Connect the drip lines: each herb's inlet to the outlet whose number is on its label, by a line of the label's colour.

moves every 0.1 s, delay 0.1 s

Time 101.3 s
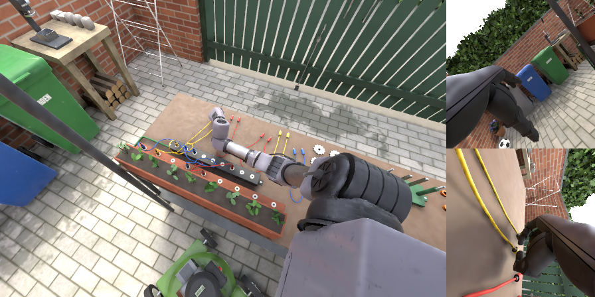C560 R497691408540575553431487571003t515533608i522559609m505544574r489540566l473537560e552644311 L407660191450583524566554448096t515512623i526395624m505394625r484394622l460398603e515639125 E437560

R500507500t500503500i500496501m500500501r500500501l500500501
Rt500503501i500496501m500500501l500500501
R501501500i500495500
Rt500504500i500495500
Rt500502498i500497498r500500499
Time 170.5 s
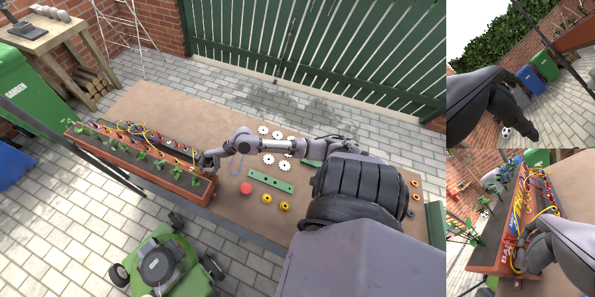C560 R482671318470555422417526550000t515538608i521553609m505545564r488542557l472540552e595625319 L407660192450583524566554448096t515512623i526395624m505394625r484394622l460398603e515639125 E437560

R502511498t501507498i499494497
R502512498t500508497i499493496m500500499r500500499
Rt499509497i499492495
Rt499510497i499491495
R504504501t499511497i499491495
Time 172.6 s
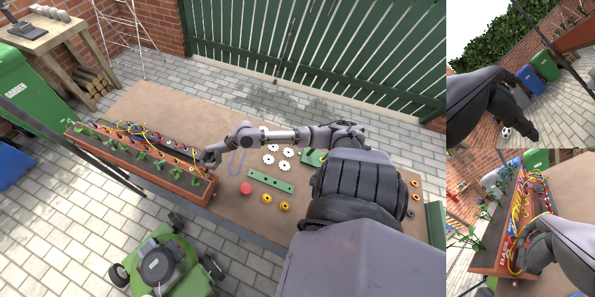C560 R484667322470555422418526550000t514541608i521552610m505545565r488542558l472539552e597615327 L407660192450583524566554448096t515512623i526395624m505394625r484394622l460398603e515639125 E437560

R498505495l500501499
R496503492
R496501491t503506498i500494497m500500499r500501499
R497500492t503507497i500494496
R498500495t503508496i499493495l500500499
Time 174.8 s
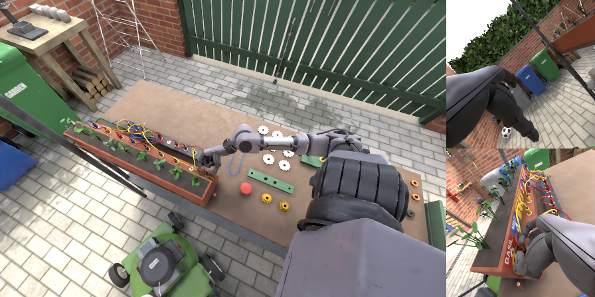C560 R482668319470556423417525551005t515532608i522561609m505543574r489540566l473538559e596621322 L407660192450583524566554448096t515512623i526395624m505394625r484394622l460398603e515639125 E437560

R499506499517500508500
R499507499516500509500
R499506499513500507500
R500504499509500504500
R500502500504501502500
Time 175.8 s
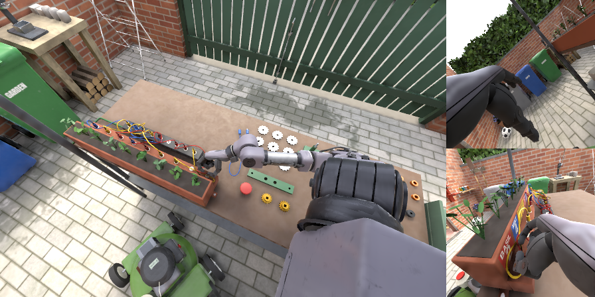C560 R481672319460570442416497554005t515532608i522561609m505543574r489540566l473538559e599629310 L407660191450583524566554448096t515512623i526395624m505394625r484394622l460398603e515639125 E437560

hold
R500500501
R501498502
R502491504
R503482505500500499500
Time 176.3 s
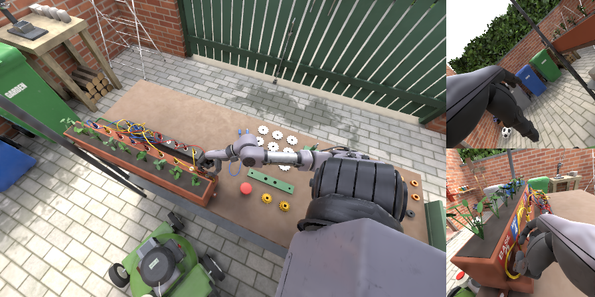C560 R482672319460570442416497554005t516532608i522561609m505543574r489540566l473538559e600628311 L407660191450583524566554448096t515512623i526395624m505394625r484394622l460398603e515639125 E437560

R504475508499501496500
R504472509497504492500
R503472508495507486500
R502477505493509481500
R500485502493510480500
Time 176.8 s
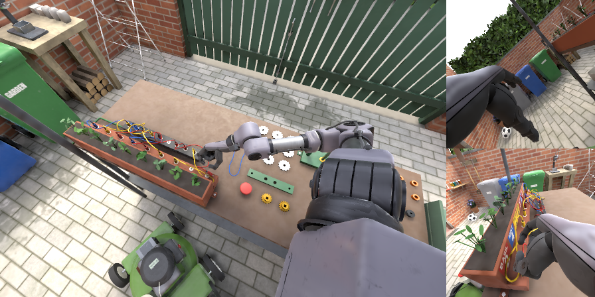C560 R484660323465573441419509558005t515532608i522561609m505543574r489540566l473538559e601611327 L407660192450583524566554448096t515512623i526395624m505394625r484394622l460398603e515639125 E437560

R499492500493511480500
R499498497493510481500
R499503496494508482500
R498509496494507483500
R498514496494507484500
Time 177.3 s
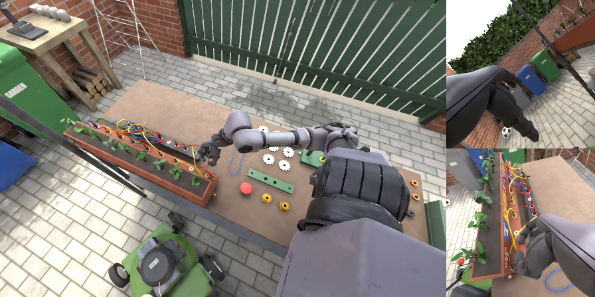C560 R484656323480575437440542568005t515532608i522561609m505543574r489540566l473538559e591621326 L407660192450583524566554448096t515512623i526395624m505394625r484394622l460398603e515640125 E437560

R498520495495506486500
R499523496497504490500
R499519497498502494500
R500511499
R500505500
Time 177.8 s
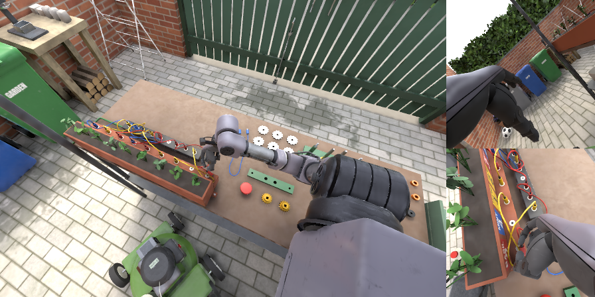C560 R484665321489573432458558569005t515532608i522561609m505543574r489540566l473538559e575641310 L407660191450583524566554448096t515512623i526395624m505394625r484394622l460398603e516640125 E437560

hold
hold
hold
hold
R501501503499502499500
R503503505497506497500
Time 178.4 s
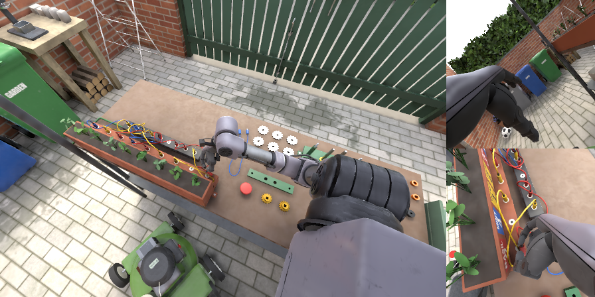C560 R484667321490573432458559569005t515532608i522561609m505543574r489540566l473538559e574642309 L407660192450583524566554448096t515512623i526395624m505394625r484394622l460398603e515639125 E437560

R504505508495513494500
R505507508492519490500
R503508506490522488500
R501509503490522488500
R498511499492518490500
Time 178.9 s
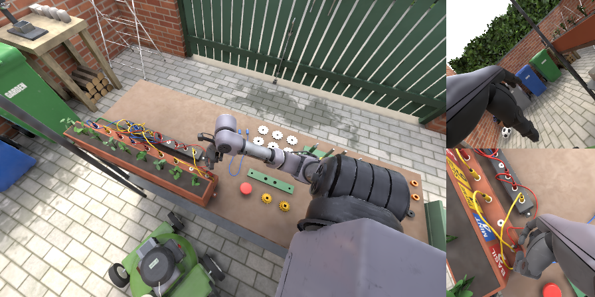C560 R485669324481567428485570569005t515532608i522561609m505543574r489540566l473538559e573641311 L407660192450583524566554448096t515512623i526395624m505394625r484394622l460398603e515639125 E437560

R495513496495513493500
R493511494497507497500
R493508494499502499500
R496505496
R498503498t500502500i500499500
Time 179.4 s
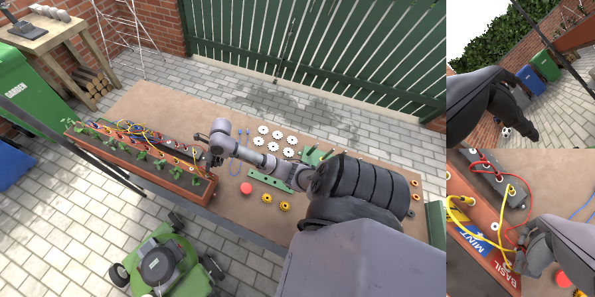C560 R483674322473563427506577564005t515532608i522561609m505543574r489540566l473538559e566646305 L407660191450583524566554448096t515512623i526395624m505394625r484394622l460398603e515639125 E437560

R499501499t500506500i500496500
hold
Ri500496500
Rt500502500i500496500
Rt500502500i500496500
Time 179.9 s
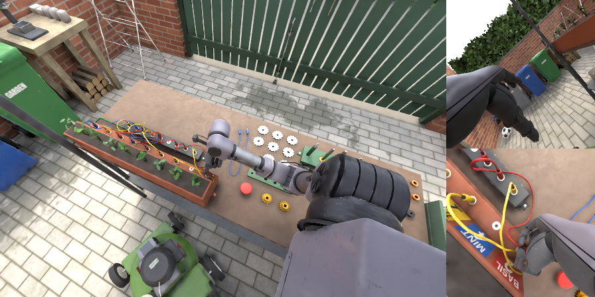C560 R482675322473563427506577564000t516538608i522557609m505543574r489540566l473538559e565647303 L407660192450583524566554448096t515512623i526395624m505394625r484394622l460398603e515639125 E437560

Rt500498500i500500501
Rt501503498i500496498m500500499l500500499
Rt501508496i499493495m500500497r500500497l500500497
Rt501511495i499491494
Rm500500497r500500497l500500498
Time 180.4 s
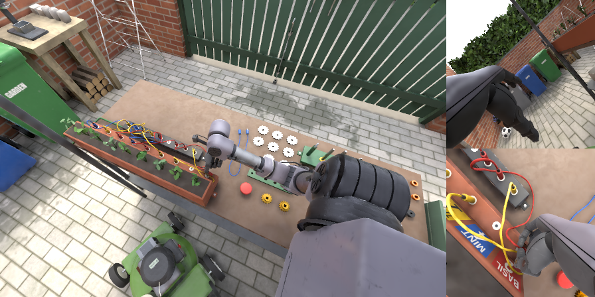C560 R482675322473563427506577564000t516538608i521554609m505543574r489540565l473538559e565647303 L407660192450583524566554448096t515512623i526395624m505394625r484394622l460398603e515639125 E437560

Rm500500497r500500497l500500498
Rm500500497l500500498
Rm500500497r500500497l500500498
Ri499491495m500500497r500501497l500501498
hold
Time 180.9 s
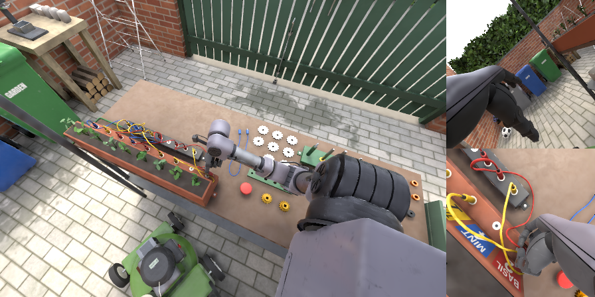C560 R482675322473563427506577564000t515539608i521554609m505543568r489540560l473538555e565647303 L407660191450583524566554448096t515512623i526395624m505394625r484394622l460398603e515639125 E437560

Rm500500497r500501498l500501498
R500499500
R501493500500499502500
R502487501501498504500m500501498r500501499l500501499
R504485502502494512500
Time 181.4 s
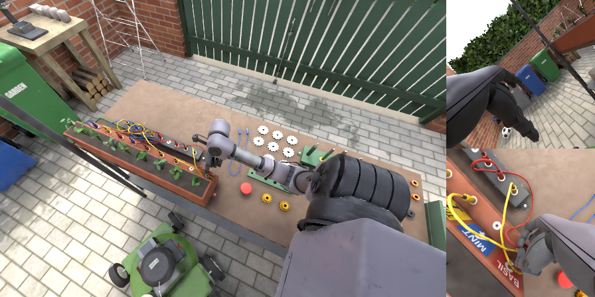C560 R482674322473563427505577564000t515539608i521553609m505543564r488541557l472539552e566646304 L407660191450583524566554448096t515512623i526395624m505394625r484394622l460398603e515639125 E437560

R504487501503489519500
R505490499503487523500
R504492498503487524500
R504494498503487524500
R503495499503488524500
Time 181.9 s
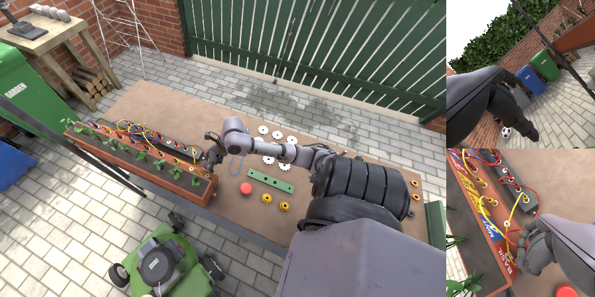C560 R484668322468557425470569565000t515539608i521553609m505544563r488542556l472540551e587631317 L407660191450583524566554448096t515512623i526395624m505394625r484394622l460398603e515639125 E437560

R503497498503487526500
R503499498503487526500
R503500499503488523500
R502501500503490520500
R501502500503492517500
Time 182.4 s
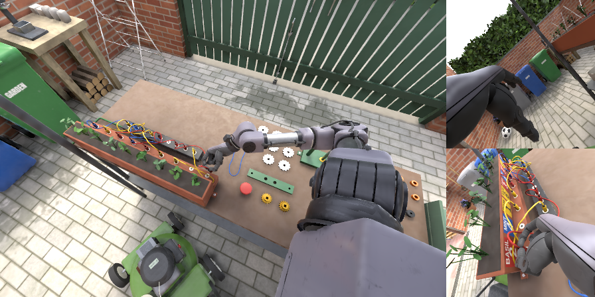C560 R485666320464546419430544556000t515539608i521553609m505544563r488542556l472540551e599613327 L407660191450583524566554448096t515512623i526395624m505394625r484394622l460398603e515639125 E437560

R501502500502493514500
R501502500502494510500
R501502500502496507500
R500502500501498504500
R500502499500499502500
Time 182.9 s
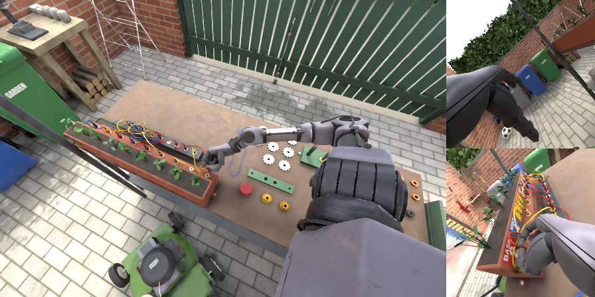C560 R486667320463541417416524549000t515539608i521553609m505544563r488542556l472540551e598612329 L407660192450583524566554448096t515512623i526395624m505394625r484394622l460398603e515639125 E437560

R500502500
hold
hold
hold
R499502501493500497500
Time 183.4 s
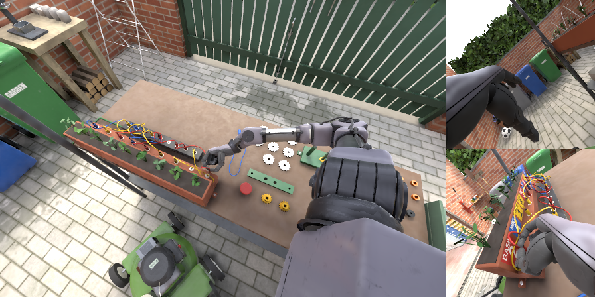C560 R486668320463541416415522548000t515539608i521553609m505544563r488542556l472540551e598613329 L407660192450583524566554448096t515512623i526395624m505394625r484394622l460398603e515639125 E437560

R499504502488500494500
R498505500491500495500
R498505496
R498503494
R497501492
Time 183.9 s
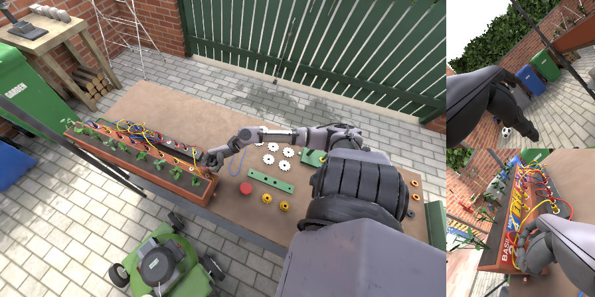C560 R485669319465533412417533545000t515539608i521553609m505544563r488542556l472540551e596618326 L407660192450583524566554448096t515512623i526395624m505394625r484394622l460398603e515639125 E437560

R496500491
R496500490
R496500490
R496500492
R497500495
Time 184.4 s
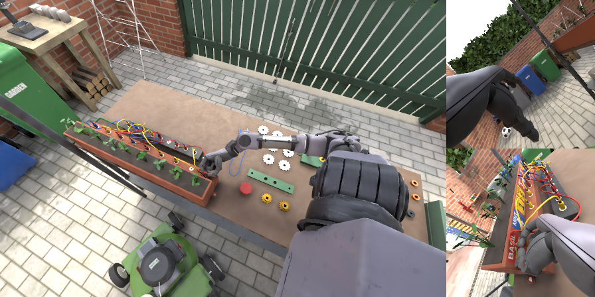C560 R483670315465533412417533545000t515539608i521553609m505544563r488542556l472540551e596622322 L407660192450583524566554448096t515512623i526395624m505394625r484394622l460398603e515639125 E437560

hold
R501499503
R501498507
R500498510
R499497510
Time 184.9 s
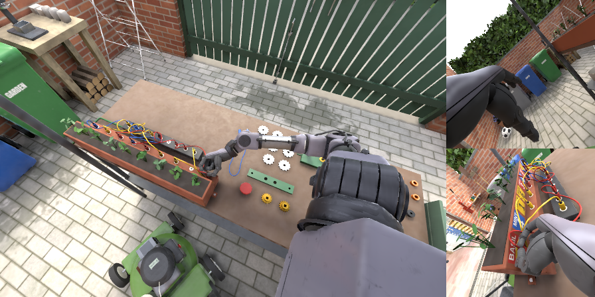C560 R483669316465533412417532545000t515539608i521553609m505544563r488542556l472540551e595622322 L407660192450583524566554448096t515512623i526395624m505394625r484394622l460398603e515639125 E437560

R499497507
R499498503
R499499501
hold
hold
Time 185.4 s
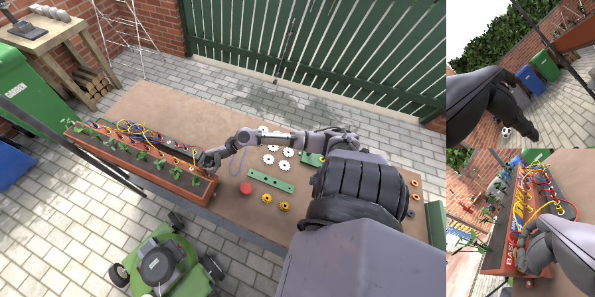C560 R482668318465533412417532545000t515539608i521553609m505544563r488542556l472540551e594621324 L407660191450583524566554448096t515512623i526395624m505394625r484394622l460398603e515639125 E437560

hold
R501500502
R502500504502500498500
R501501505506499492500
R499501503508499487500
R496502500510500484500
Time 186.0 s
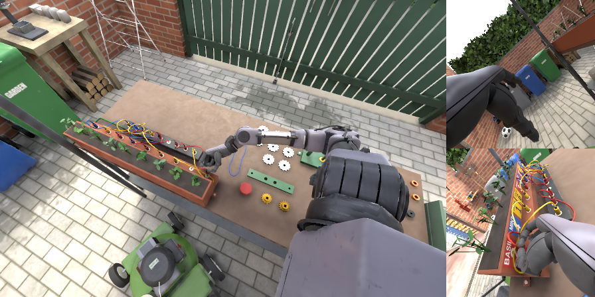C560 R483668319467536413418534546000t515539608i521553609m505544563r488542556l472540551e594620325 L407660192450583524566554448096t515512623i526395624m505394625r484394622l460398603e515639125 E437560

R495503499511500483500
R494503497511500484500
R493503495509500487500
R494503493505500492500
R495502492503500496500
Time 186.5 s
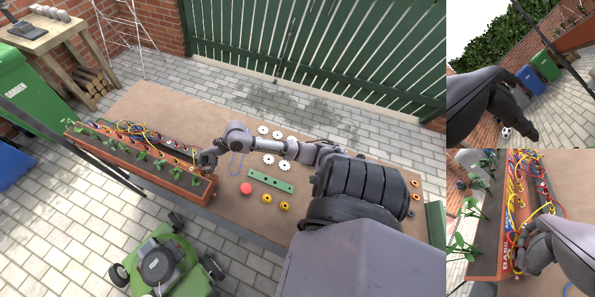C560 R481671319481560422430547553000t515539608i521553609m505544563r488542556l472540551e587632317 L407660192450583524566554448096t515512623i526395624m505394625r484394622l460398603e515640125 E437560

R496500493
R497500494
R498500496499500501500
R500501498498500502500
R502501500496500506500
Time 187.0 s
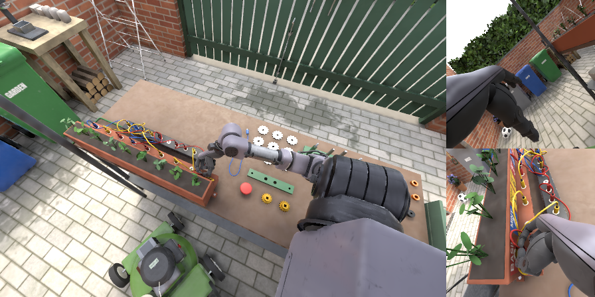C560 R479671316483562424431548555000t515539608i521553609m505544563r488542556l472540551e582638311 L407660191450583524566554448096t515512623i526395624m505394625r484394622l460398603e515639125 E437560

R503501502494500510500
R506501503491499514500
R507501504490500515500
R506501504490501515500
R506501504491501514500
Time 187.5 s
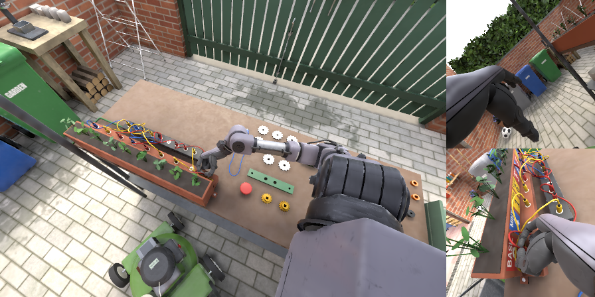C560 R480671316475551417424542549000t515539608i521553609m505544563r488542556l472540551e591629318 L407660191450583524566554448096t515512623i526395624m505394625r484394622l460398603e515639125 E437560

R505502504492500513500
R504502504493500511500
R503501502
hold
hold
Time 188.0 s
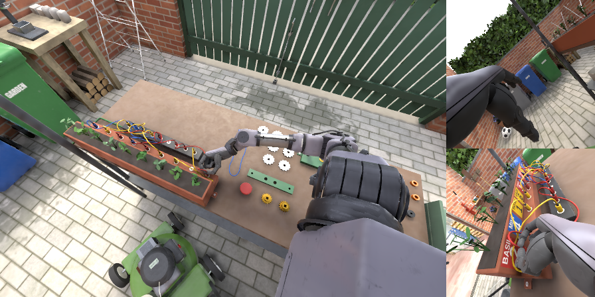C560 R482671318465531412416530545000t515539608i521553609m505544563r488542556l472540551e594623322 L407660192450583524566554448096t515512623i526395624m505394625r484394622l460398603e515639125 E437560

hold
R499499498504500498500
R498498497508500495500
R499499498506500496500
R500500501
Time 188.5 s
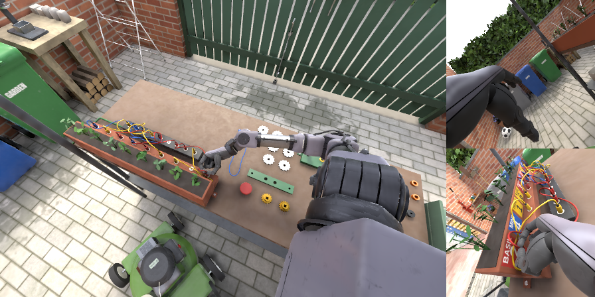C560 R482670318466537414417531546000t515539608i521553609m505544563r488542556l472540551e594623322 L407660192450583524566554448096t515512623i526395624m505394625r484394622l460398603e515639125 E437560

R501503501
R501506500
R500509499
R501511499
R502512499
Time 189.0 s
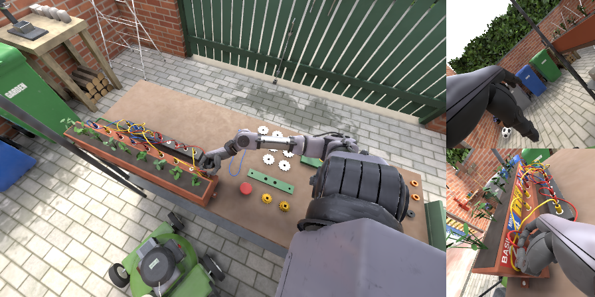C560 R482671318466539414417531547000t515539608i521553609m505544563r488542556l472540551e594624321 L407660192450583524566554448096t515512623i526395624m505394625r484394622l460398603e515639125 E437560

R503512499
R503511498
R502508498
R502501500
R501496501
